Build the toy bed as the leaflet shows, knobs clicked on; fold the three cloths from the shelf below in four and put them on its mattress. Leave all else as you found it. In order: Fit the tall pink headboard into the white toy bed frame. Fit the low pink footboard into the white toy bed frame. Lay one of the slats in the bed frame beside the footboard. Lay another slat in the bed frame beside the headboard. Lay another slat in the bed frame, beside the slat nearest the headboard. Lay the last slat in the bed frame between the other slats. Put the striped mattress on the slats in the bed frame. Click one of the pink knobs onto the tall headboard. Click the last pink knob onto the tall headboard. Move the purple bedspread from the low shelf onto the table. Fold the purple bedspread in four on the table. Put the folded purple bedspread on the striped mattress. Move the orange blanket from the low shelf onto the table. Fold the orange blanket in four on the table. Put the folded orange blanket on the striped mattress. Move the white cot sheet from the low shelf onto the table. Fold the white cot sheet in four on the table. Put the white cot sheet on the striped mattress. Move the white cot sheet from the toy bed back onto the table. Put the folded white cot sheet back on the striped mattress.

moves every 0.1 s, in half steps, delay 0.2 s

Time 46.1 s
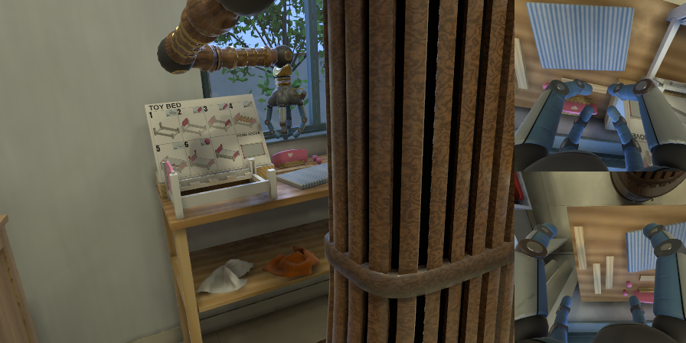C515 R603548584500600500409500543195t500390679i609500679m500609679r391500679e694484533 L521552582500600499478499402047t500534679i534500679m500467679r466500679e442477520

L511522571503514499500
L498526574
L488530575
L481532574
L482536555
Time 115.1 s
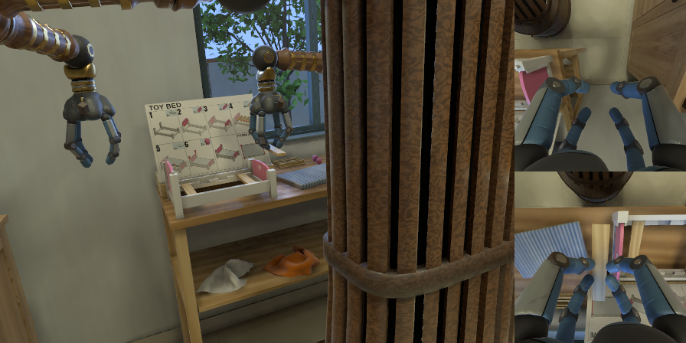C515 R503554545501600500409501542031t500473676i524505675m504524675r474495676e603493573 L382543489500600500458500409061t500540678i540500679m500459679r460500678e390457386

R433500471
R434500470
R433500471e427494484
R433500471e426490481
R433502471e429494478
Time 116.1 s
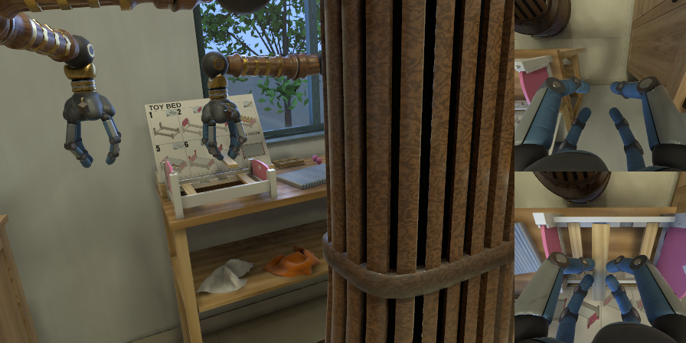C515 R464557530501600500409501542031t500473676i524505675m504524675r474495676e563491564 L382543489500600500458500409061t500540678i540500679m500459679r460500678e390457386

R462542485501498503500
R479540492
R492532495e489510488
R498524496e493506493
R499512497
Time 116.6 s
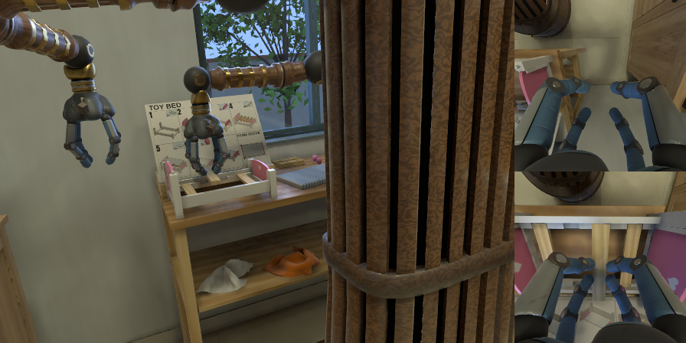C515 R452567526501600500409501541031t500473676i524505675m504524675r474495676e552495556 L382543489500600500458500409061t500540678i540500679m500459679r460500678e390457386

hold
hold
hold
hold
R502500501500500500500
R502500501498500499500
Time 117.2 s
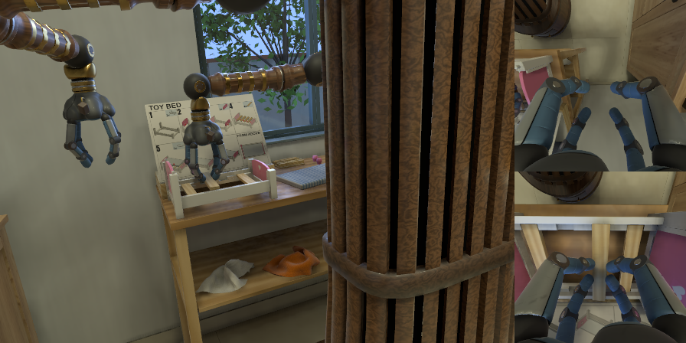C515 R451572525500600500409500541031t500473676i524505675m504524675r474495676e551496555 L382543489500600500458500409061t500540678i540500679m500459679r460500678e390457386

R500502500497498498500
R500504500497498498500
R500504500497498498500
R502504501
R502506501498498499500
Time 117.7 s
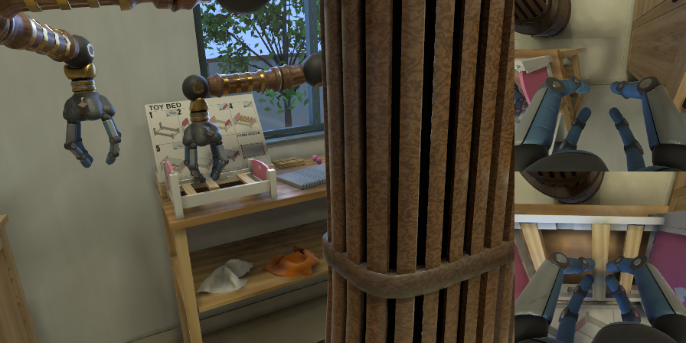C515 R451573525502600497408503540031t500473676i524505675m504524675r474495676e550496555 L382543489500600500458500409061t500540678i540500679m500459679r460500678e390457386

R503508499
R503508499
R503508499
hold
R501502498
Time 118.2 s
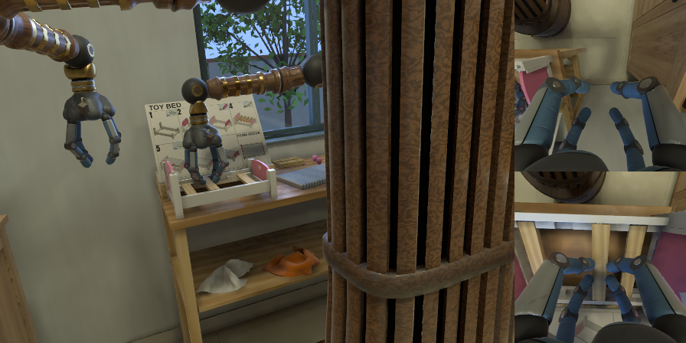C515 R450575526503600496408504539031t500473676i524505675m504524675r474495676e550497554 L382543489500600500458500409061t500540678i540500679m500459679r460500678e390457386

hold
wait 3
R503500499
R503502499
R504504498
R504504498
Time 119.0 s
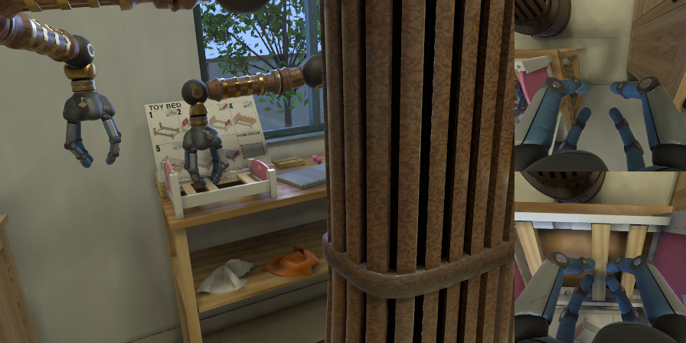C515 R450576526503600496408504539031t500473676i524505675m504524675r474495676e550498554 L382543489500600500458500409061t500540678i540500679m500459679r460500678e390457386

R503504499
R503504499
R503506499
R503508499
R503498499
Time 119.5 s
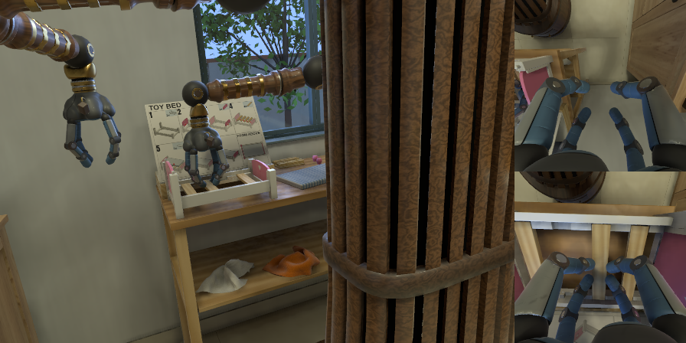C515 R450577525503600496408504539031t500473676i523505675m504524675r474494676e550498553 L382543489500600500458500409061t500540678i540500679m500459679r460500678e390457386

hold
hold
hold
hold
hold
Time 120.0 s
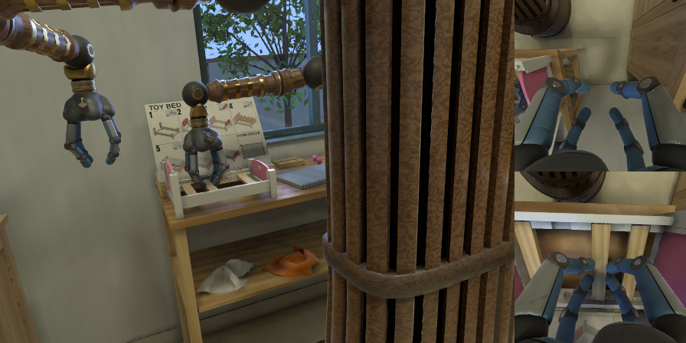C515 R451577526503600496408504539030t500473676i523506675m504523674r474494676e550498553 L382543489500600500458500409061t500540678i540500679m500459679r460500678e390458386

hold
R503498499500502500500
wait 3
R503500499
R503502499
R503502499
R503504499
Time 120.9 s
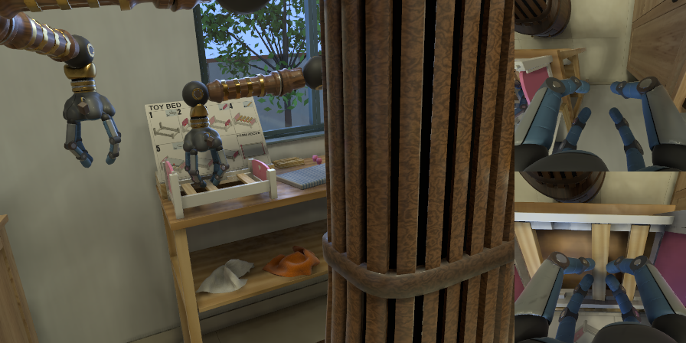C515 R451577526503600496408504539030t500473676i523506675m504523674r474494676e550499553 L382543489500600500458500409061t500540678i540500679m500459679r460500678e390457386

R503506499
R503498499
hold
hold
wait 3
Ri492496497m496493497r509504496
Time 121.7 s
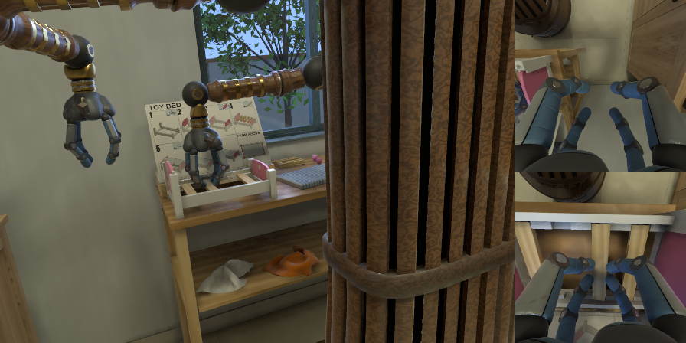C515 R451577526503600496408504539030t500473676i523506675m504523674r474494676e550499553 L382543489500600500458500409061t500540678i540500679m500459679r460500678e390457386

Rt500501499i498496499m496498499r504504498
Rt500493501i508496502m496508502r494504501
Rt500488503i516496504m496516504r487504503
Rt500488503i516496504m497516504r486504503
Ri510498502m499510502r491503502
Rt500498500
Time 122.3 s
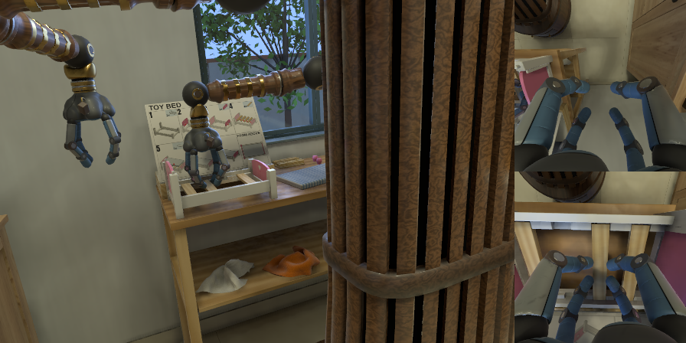C515 R451577526503600496408504540044t500467677i530502677m501530677r469497677e550499553 L382543489500600500458500409061t500540678i540500679m500459679r460500678e390457386

Rm500501500r499501500
hold
hold
R503480499
R503460499
R502452501
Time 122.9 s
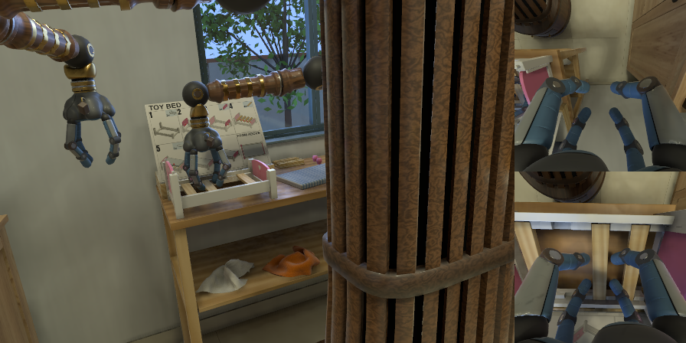C515 R451577526503600496408504540060t500460679i540500679m500540679r460500679e550499553 L382543489500600500458500409061t500540678i540500679m500459679r460500678e390457386

R501456498
R501472498
hold
hold
hold
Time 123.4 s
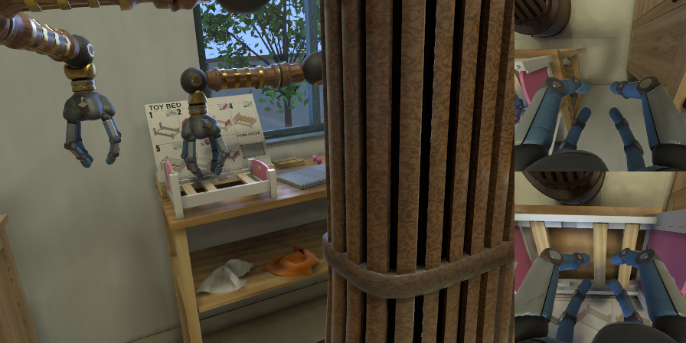C515 R450567526503600496408504540060t500460679i540500679m500540679r460500679e550495555 L382543489500600500458500409061t500540678i540500679m500459679r460500678e390457386

R512488503502500501500
R523478505502502501500
R532466509503504502500e522484521
R543460511503504502500
R557458518503502502500
R570464524503502502500
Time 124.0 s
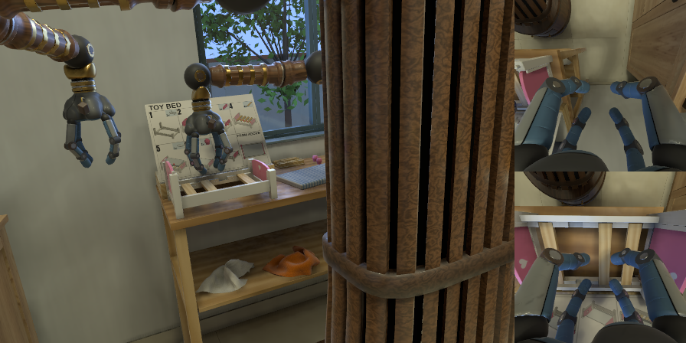C515 R454563527501600498409502541060t500460679i540500679m500540679r460500679e554493558 L382543489500600500458500409061t500540678i540500679m500459679r460500678e390457386

R579476532e569498533
R584490535e576502530
R586498536e579506525
R587498534e580508520
R589498535e581504518
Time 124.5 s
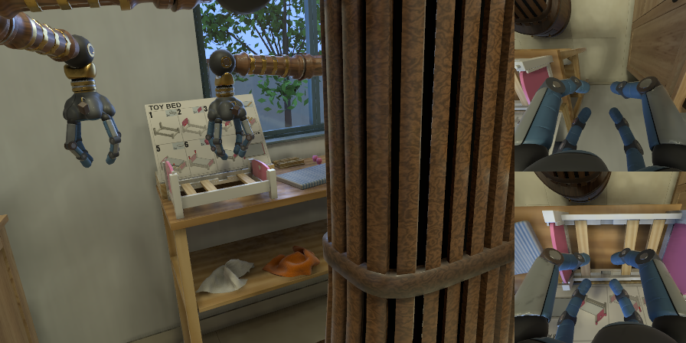C515 R473555535499600500409499542060t500460679i540500679m500540679r460500679e573493567 L382543489500600500458500409061t500540678i540500679m500459679r460500678e390457385

R588500537e583502515
R588498537e583502511
R586498536e583502508
R585500538e581500504
R583500541e584498502
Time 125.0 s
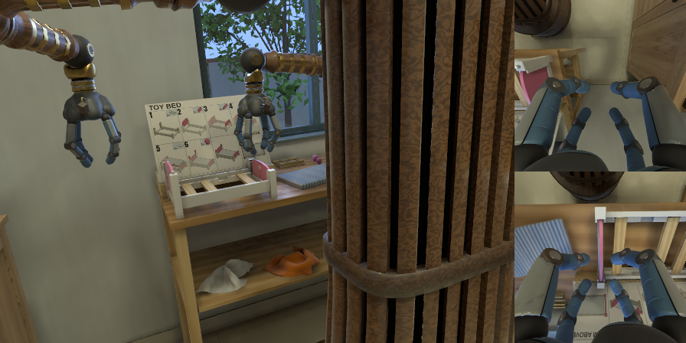C515 R494555544499600500409499542060t500460679i540500679m500540679r460500679e598494572 L382543489500600500458500409061t500540678i540500679m500459679r460500678e390457385

R581502545e582496498
R578504550e580494494
R574506555e576492492
R572508558e573492490
R571508560e567492488
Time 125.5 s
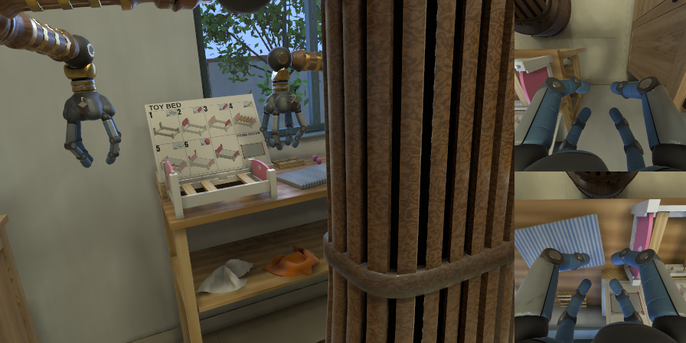C515 R519556557499600500409499542060t500460679i540500679m500540679r460500679e622494571 L382543489500600500458500409061t500540678i540500679m500459679r460500678e390458385

R570508561e565490487
R570508561500498500500
R571508560
R571508560
R571508560e552488481
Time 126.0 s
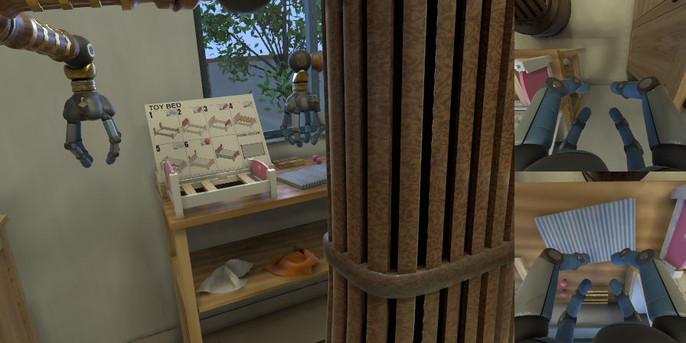C515 R538558574499600500409500542060t500460679i540500679m500540679r460500679e643492567 L382543489500600500458500409061t500540678i540500679m500459679r460500678e390458385

R571510560e547486482
R571510560e544486483
R571508560
R570506561
R568508560
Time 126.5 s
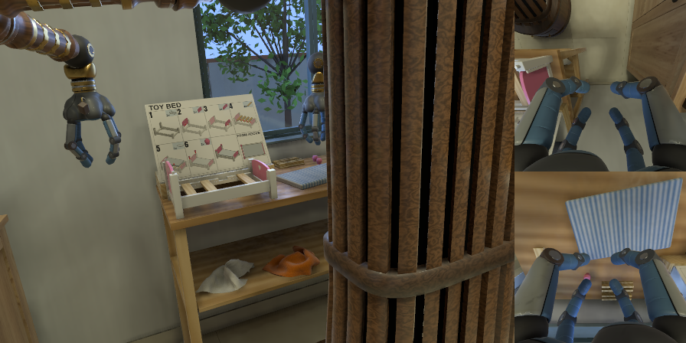C515 R555561589499600499409500541060t500460679i540500679m500540679r460500679e658489562 L382543489500600500458500409061t500540678i540500679m500459679r460500678e390458385

R571508560501498498500
R571508560e526486488
R571508560e523486491
R571508560e518492490
R568512558e515496491
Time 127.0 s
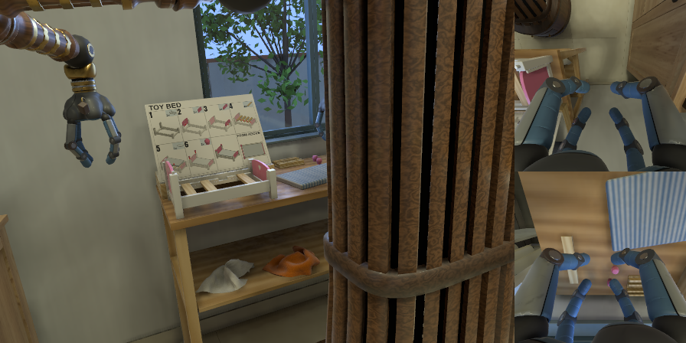C515 R576564607500600499409500540060t500460679i540500679m500540679r460500679e667487557 L382543489500600500458500409061t500540678i540500679m500459679r460500678e390458385

R557526548e506502494
R542540534
R524550518
R508554505
R501544498
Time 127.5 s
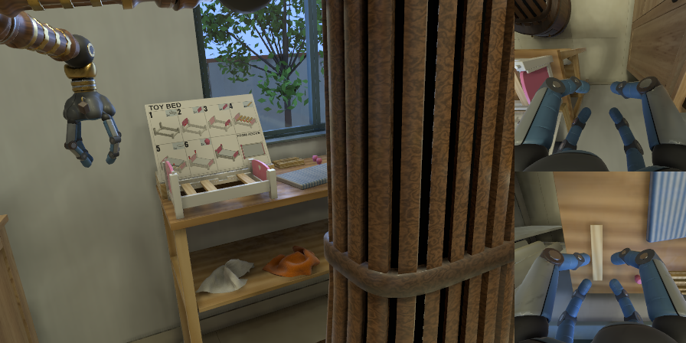C515 R592570622500600499409500540060t500460679i540500679m500540679r460500679e671487554 L383543489500600500458500409061t500540678i540500679m500459679r460500678e390458385

R499532497
R501516498
hold
R501498498
hold
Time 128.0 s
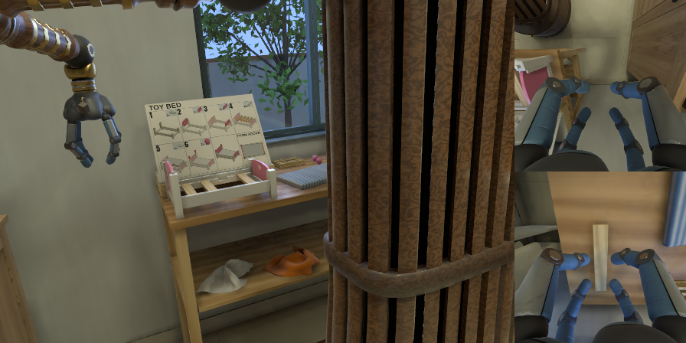C515 R593581623500600500409500541060t500460679i540500679m500540679r460500679e669493553 L382543489500600500458500409061t500540678i540500679m500459679r460500678e390458385

hold
hold
hold
R500500500
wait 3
R501504498
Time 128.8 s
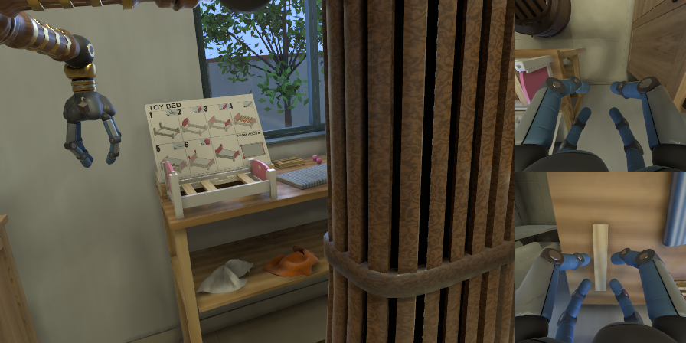C515 R593581623500600500409500541060t500460679i540500679m500540679r460500679e669493553 L382543489500600500458500409061t500540678i540500679m500459679r460500678e390458385

R501510498
R501516498e496502502
R503520499
R503522499
R501520498
R503516499502498501500
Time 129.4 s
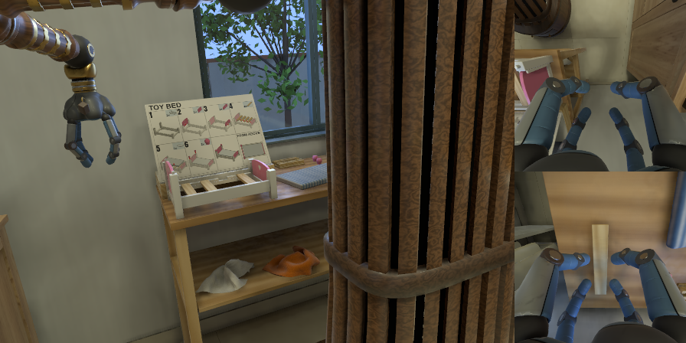C515 R593584623500600500409500541060t500460679i540500679m500540679r460500679e668494553 L382543489500600500458500409061t500540678i540500679m500459679r460500678e390458385

R503510499
R501506498
R501502498
hold
hold
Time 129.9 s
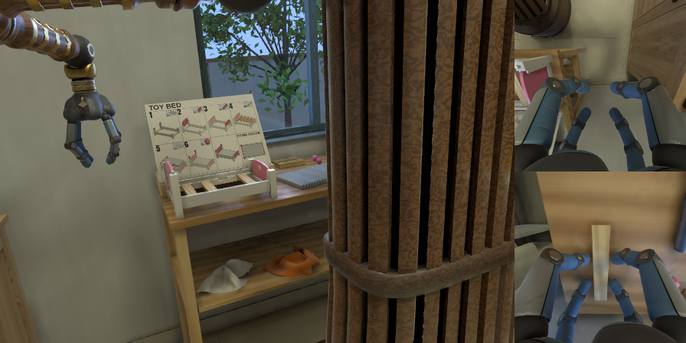C515 R593589623500600500408500540060t500460679i540500679m500540679r460500679e668496552 L382543489500600500458500409061t500540678i540500679m500459679r460500678e390458385

R501500498t500502500i497500500m500498500r502500500
R501502498t500505500i495500500m500496500r505500500
Ri495500500m500496500
Rt500505500i495500500m500496500r505500500
Rt500504500i495500500m500496500r505500500
Rt500504500i495500500m500496500r505500500
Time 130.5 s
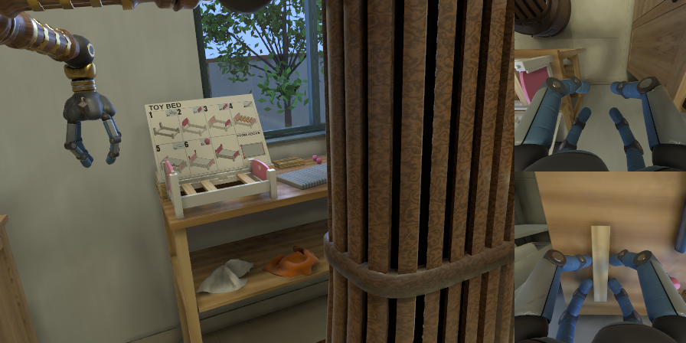C515 R593589623500600500408500540052t500465679i536500679m500537679r465500679e668496552 L382543489500600500458500409061t500540678i540500679m500459679r460500678e390458385

Rt500499500i500499500m500495500r505500500
Rt500502499i496500498m500497499r503500498
Rt500507497i489500495m499491496r509500495
Rt500512495i483500493m499486493r515501493
Rt500512495i483498493m499484493r516502493
Rt500511495i486496494m498486494r513503495
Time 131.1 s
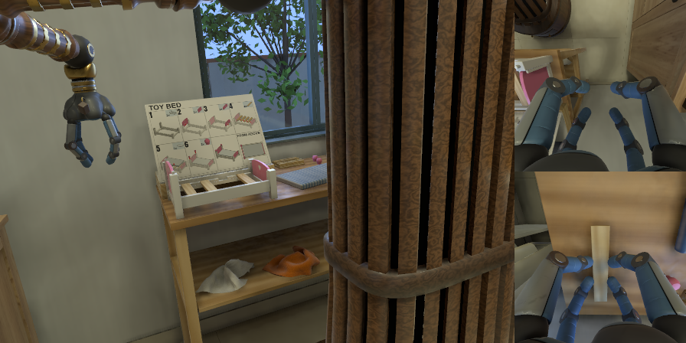C515 R593589623500600500408500540043t500469678i531502678m501532678r471499677e668496552 L382543489500600500458500409061t500540678i540500679m500459679r460500678e390458385

Rt500507497i492494496m496493497r506504497
R501500498t500504498i491496496m497492496r508503496
R503496499t500504498i490496495m497491496r509503495
R503492499t500505498i489496495m497490496r511503495
R501484498
R501480498
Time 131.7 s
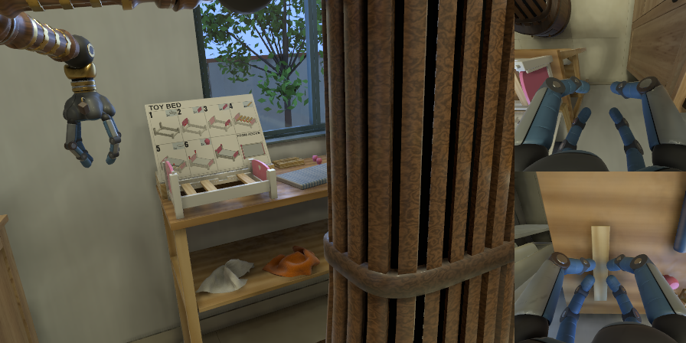C515 R593588623500600500408500540033t500474676i526504677m503527676r475497676e668496553 L382543489500600500458500409061t500540678i540500679m500459679r460500678e390458385

R501482498
R501486498
R501490498
R503494499
hold
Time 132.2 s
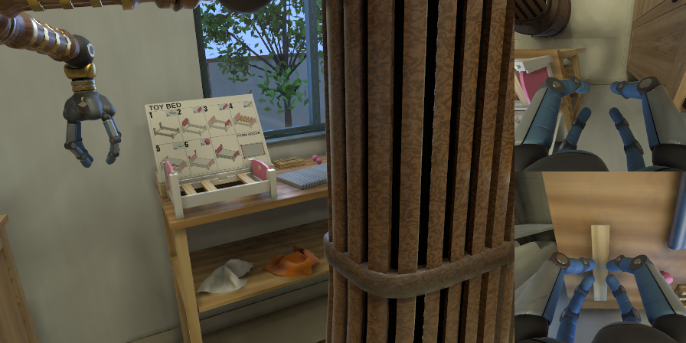C515 R593584623500600500408500540032t500474676i525504676m504526676r476495676e669494553 L382543489500600500458500409061t500540678i540500679m500459679r460500678e390458385

hold
hold
R501488498
R501474498
R501462498e501476510
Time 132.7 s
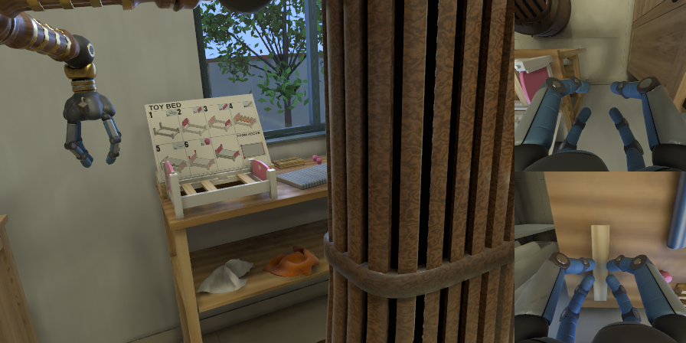C515 R593584623500600500408500540032t500474676i525504676m504526676r476495676e669494553 L382543489500600500458500409061t500540678i540500679m500459679r460500678e390458385

R499454497
R492446490
R483448482
R470462469498502499500
R458476459
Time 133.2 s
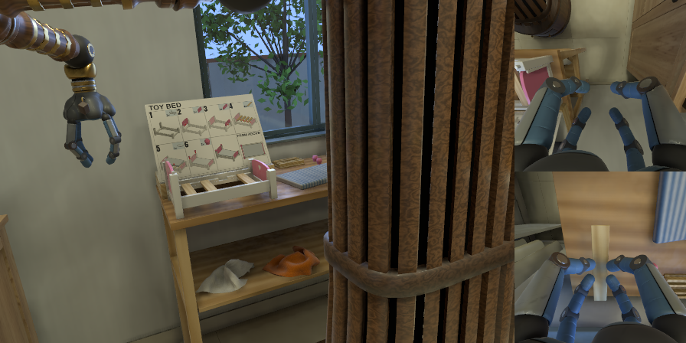C515 R592572621500600501408500540032t500474676i525504676m504526676r476495676e671488553 L383543489500600500458500409061t500540678i540500679m500459679r460500678e390458385

R450484452e486498510
R448486448e482500513
R446488447499500502500e481504511
R446490447e478506512
R449488446
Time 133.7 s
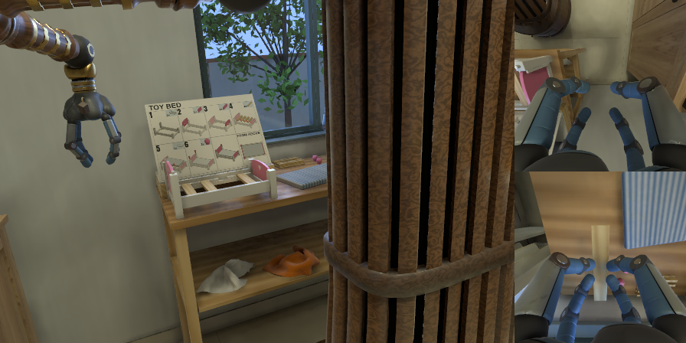C515 R580566611500600500409500541032t500474676i525504676m504526676r476495676e669487556 L382543489500600500458500409061t500540678i540500679m500459679r460500678e390458385

R449488446
R448488448
R446490447
R446490447e464504520
R446488447
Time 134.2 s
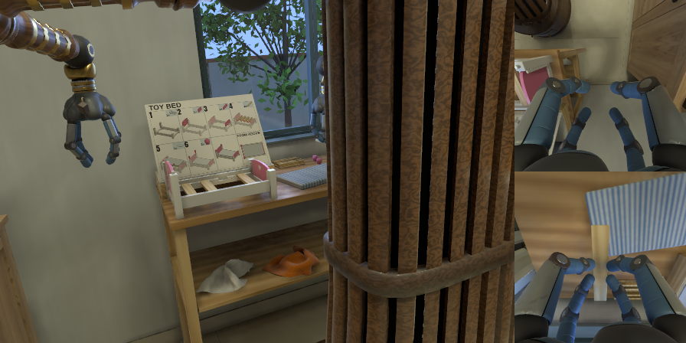C515 R564563595500600500409500541032t500474676i525504676m504526676r476495676e663489558 L382543489500600500458500409061t500540678i540500679m500459679r460500678e390458385

R448486448500502500500
R448488448
R448488448
R449488446e452504519
R449490446e449502520
